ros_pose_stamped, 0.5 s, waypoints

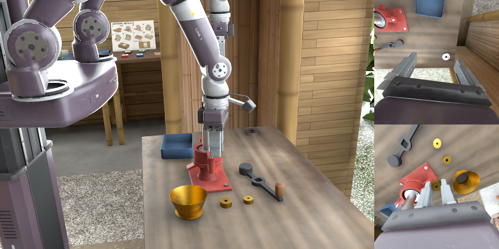R 440 -47 142, -1 1 -100, -17 -99 -1, 24. L 454 321 318, 0 0 -100, 0 100 0, 94. Base. Camera 453 -956 552, -9 93 -35, 100 8 -5
right_pose: {position: {x: 0.4402, y: -0.0465, z: 0.1419}, orientation: {x: -0.996, y: 0.085, z: 0.004, w: 0.004}}
right_gripper: {position: 0.0244}
left_pose: {position: {x: 0.4537, y: 0.3209, z: 0.3182}, orientation: {x: 0.000, y: -1.000, z: -0.002, w: 0.002}}
left_gripper: {position: 0.0940}
base: {forward: 0.0000, left: 0.0000, turn_left: 0.000}

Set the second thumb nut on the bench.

right_pose: {position: {x: 0.4893, y: -0.1411, z: 0.0641}, orientation: {x: -0.860, y: 0.509, z: 0.003, w: 0.001}}
right_gripper: {position: 0.0197}
left_pose: {position: {x: 0.4546, y: 0.3199, z: 0.3182}, orientation: {x: 0.000, y: -1.000, z: -0.002, w: 0.002}}
base: {forward: -0.0002, left: 0.0000, turn_left: 0.000}
